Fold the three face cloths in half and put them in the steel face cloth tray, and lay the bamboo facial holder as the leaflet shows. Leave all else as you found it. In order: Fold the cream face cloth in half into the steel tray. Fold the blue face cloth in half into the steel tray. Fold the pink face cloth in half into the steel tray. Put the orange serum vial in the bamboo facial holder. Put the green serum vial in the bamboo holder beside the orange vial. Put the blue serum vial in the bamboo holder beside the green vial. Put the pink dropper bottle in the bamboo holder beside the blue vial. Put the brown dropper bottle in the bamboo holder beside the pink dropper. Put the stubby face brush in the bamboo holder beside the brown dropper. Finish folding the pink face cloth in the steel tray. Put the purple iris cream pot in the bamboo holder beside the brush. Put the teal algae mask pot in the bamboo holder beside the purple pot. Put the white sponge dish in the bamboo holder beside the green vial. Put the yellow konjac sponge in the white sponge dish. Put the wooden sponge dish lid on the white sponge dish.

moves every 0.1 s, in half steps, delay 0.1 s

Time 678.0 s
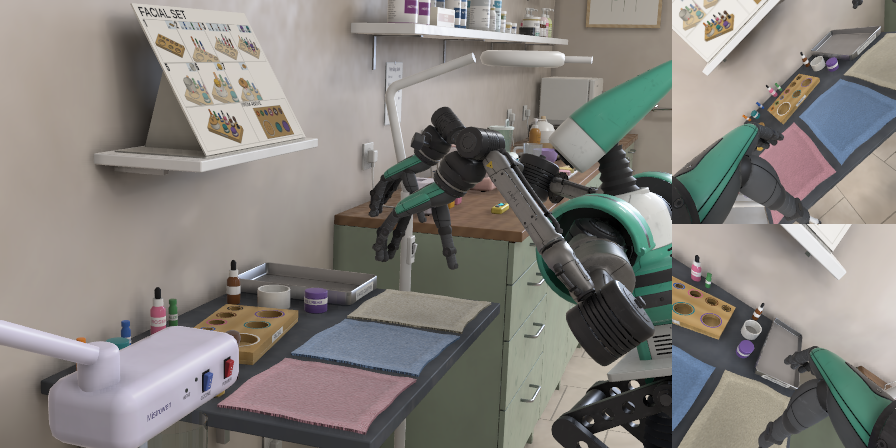C511 R531590744500600499416501554096t515488623i521606624m504606625r487607622l472604602e611574784 L532588627500600501585500447096t515512623i521394624m504394625r487393622l472396602e595597570

hold
B503502506
B509507521
B517513539
L493504496 B523518551
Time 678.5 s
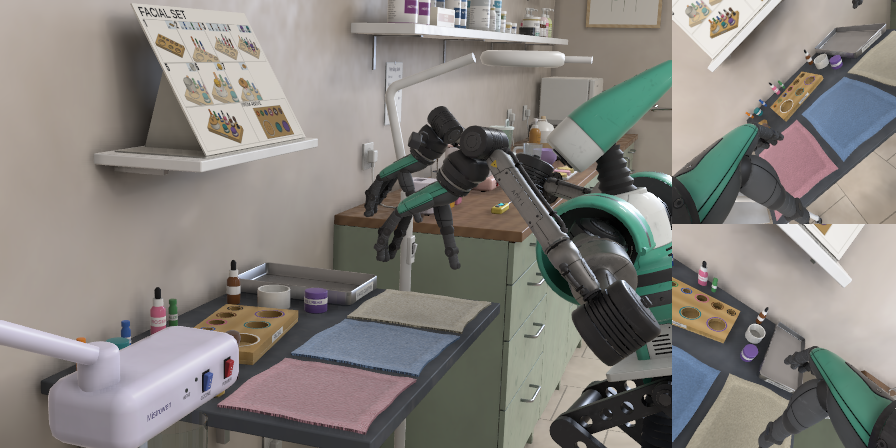C511 R528590741500600499414500551096t515488623i521606624m504606625r487607622l472604602e607574783 L532587625500600500586500449096t515512623i521394624m504394625r487393622l472396602e595597569

B524519552
R498500499 B520516544
B512509528
hold
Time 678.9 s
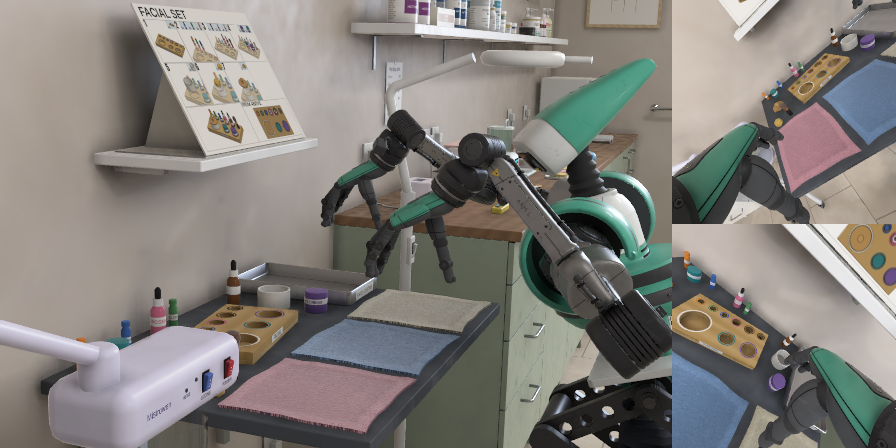C511 R505591718501600500407501538096t515488623i521606624m504606625r487607622l472604602e580575773 L527588603501600501593500463096t515512623i521394624m504394625r487393622l472396602e599597559

hold
hold
hold
hold
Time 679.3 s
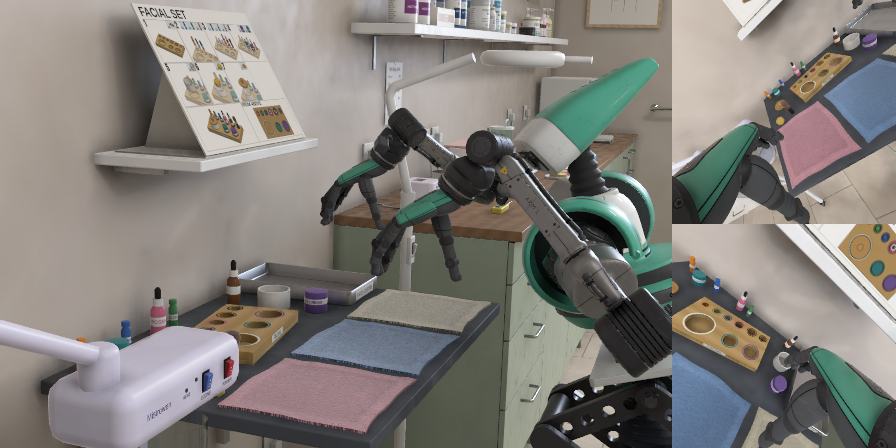C511 R506590718500600499407500537096t515488623i521606624m504606625r487607622l472604602e577574771 L529587603500600501593500464096t515512623i521394624m504394625r487393622l472396602e601597558

hold
hold
hold
hold
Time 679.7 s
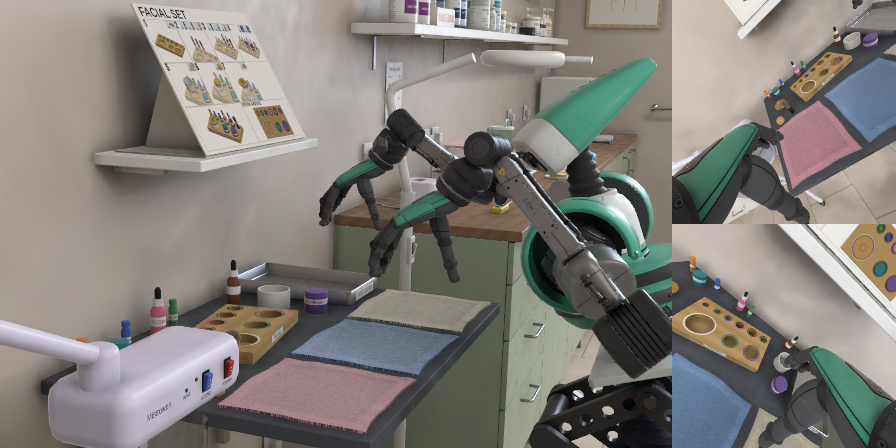C511 R506590717501600500407501537096t515488623i521606624m504606625r487607622l472604602e577574771 L528587603500600501593500464096t515512623i521394624m504394625r487393622l472396602e600597558

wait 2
R500500500497502501500
R499500502496506500500
R499502502491510500500
R498504504487514500500e504502506
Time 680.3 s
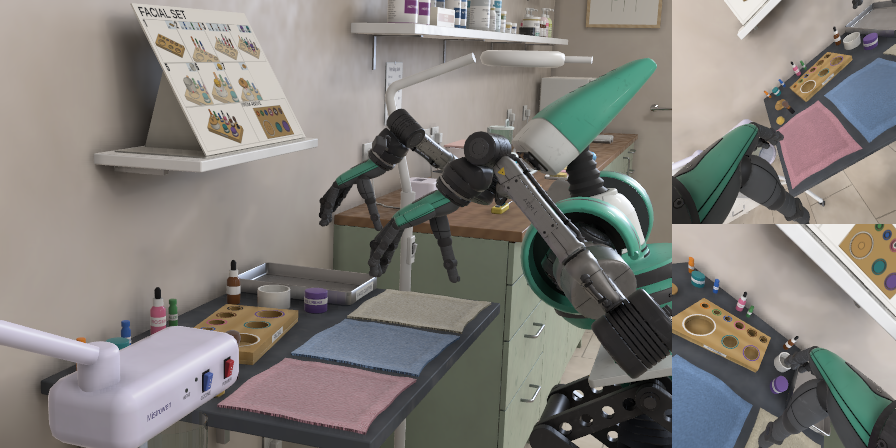C511 R505590717500600498408501539096t515488623i521606624m504606625r487607622l472604602e577575771 L528588603500600501593500464096t515512623i521394624m504394625r487393622l472396602e600597558

R497506505483520503500
R496506507479524503500e509500513
R497508505475528501500e509500513
R495508509472532502500e507502513
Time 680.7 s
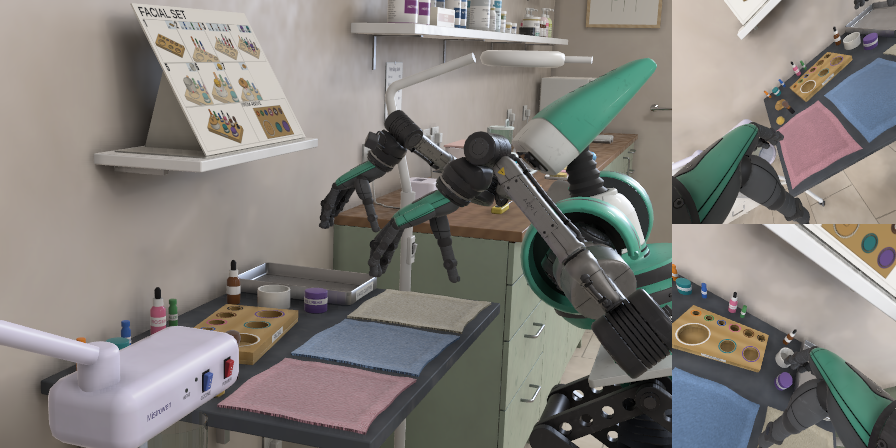C511 R505591718499599488413505549096t515488623i521606624m504606625r487607622l472604602e578575773 L528588603500600501593500464096t515512623i521394624m504394625r487393622l472396602e600597558

R495510511470538501500e507506513
R494510512466542501500e507506513
R493510514464548500500e513504518
R493510519461552498500e513506518
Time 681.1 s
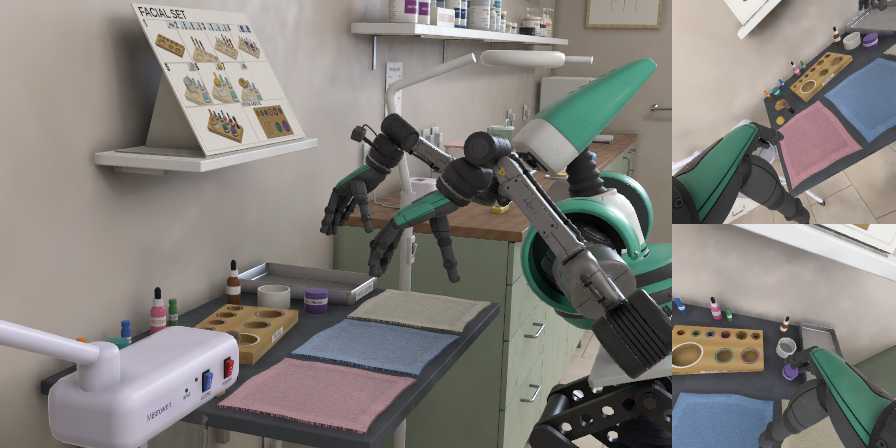C511 R504593719492595469428516567096t515488623i521606624m504606625r487607622l472604602e580576776 L528588603500600501593500464096t515512623i521394624m504394625r487393622l472396602e600597558

R494510521459556497500e512506517
R492512525459560497500e516510522
R493514528457564496500e516508522
R494514530455566495500e518506522
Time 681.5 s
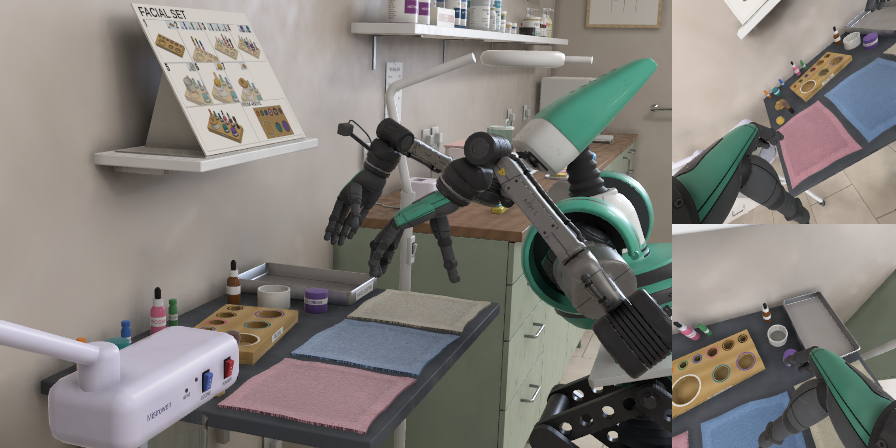C511 R501596723474581447463542583096t515488623i521606624m504606625r487607622l472604602e583578780 L528588603500600501593500464096t515512623i521394624m504394625r487393622l472396602e600597558

R496516534454570493500e520510523
R499516538454574490500e519508521
R501518538454576488500e520508522
R503520542455578486500e520508522
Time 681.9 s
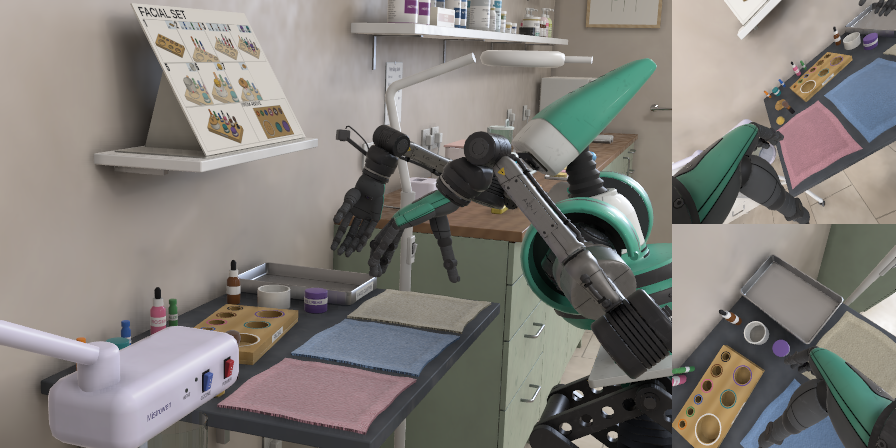C511 R499598730448564443507570571096t515488623i521606624m504606625r487607622l472604602e587579785 L528587603500600501593500464096t515512623i521394624m504394625r487393622l472396602e600597558

R507522544454580484500e520510522
R511522544453582483500e521508520
R514524543454584481500e523508521
R519526541457582478500e523508521
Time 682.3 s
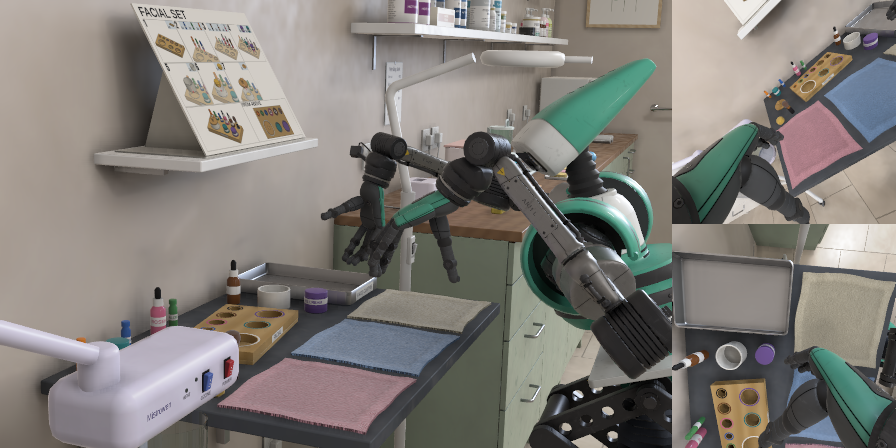C511 R499602738428555458543583535096t515488623i521606624m504606625r487607622l472604602e591581789 L528588603500600501593500464096t515512623i521394624m504394625r487393622l472396602e600597558

R520528539459582475500e522508518
R522524536459582475500e523506516
R528524534460580473500e525506517
R530526529461578471500e523508516
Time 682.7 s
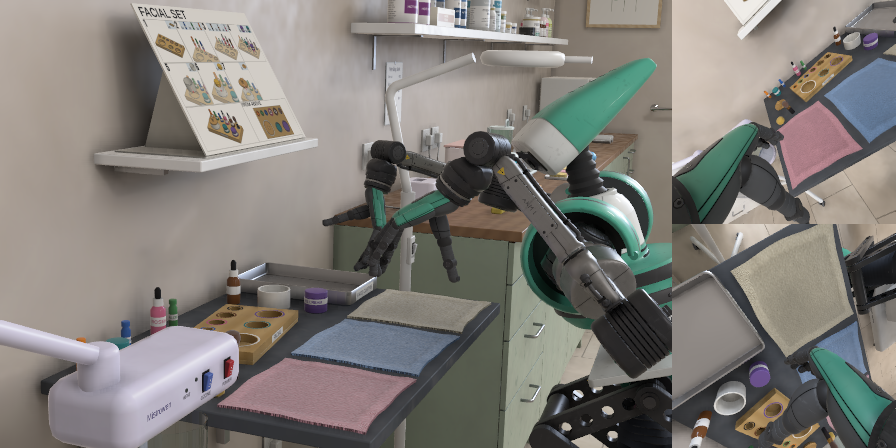C511 R503608749421561492560574468096t515488623i521606624m504606625r487607622l472604602e596583793 L528587603500600501593500464096t515512623i521394624m504394625r487393622l472396602e601597558

R529524526462576469500e523508516
R528520523464572470500e523506516
R529518519466568469500
R529514514468566470500
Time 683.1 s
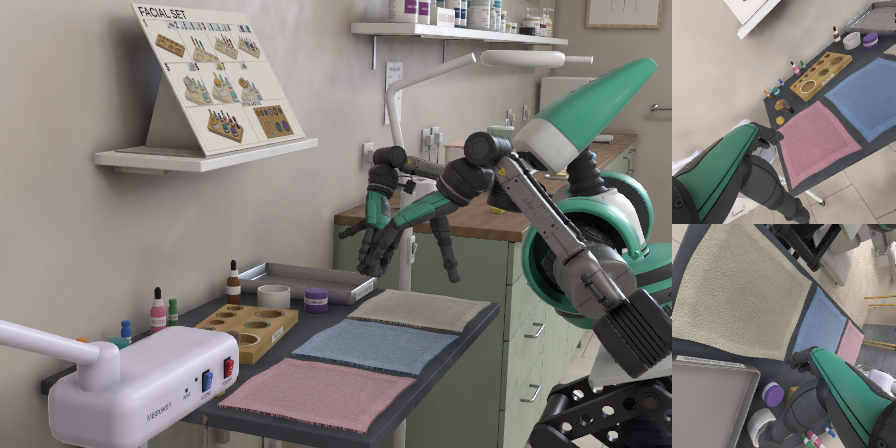C511 R510614755438577513541547422096t515488623i521606624m504606625r487607622l472604602e601584797 L528588603500600501593500464096t515512623i521394624m504394625r487393622l472396602e600597558

R528512512470562471500
R527510509472558472500
R523508507474554471500
R521506504475548474500
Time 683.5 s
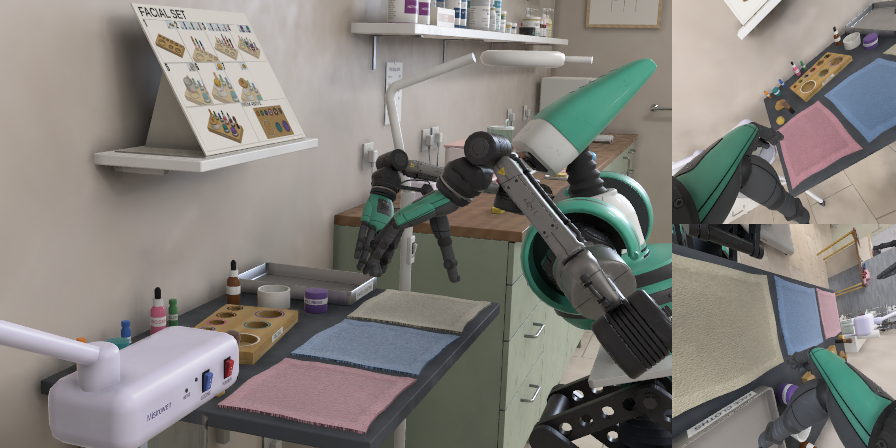C511 R517618758464592517507521402096t515488623i521606624m504606625r487607622l472604602e606586799 L528587603500600501593500464096t515512623i521394624m504394625r487393622l472396602e600597558

R519504503477544475500
R515502501480540478500e512496506
R513502502483534480500
R510500503486528484500
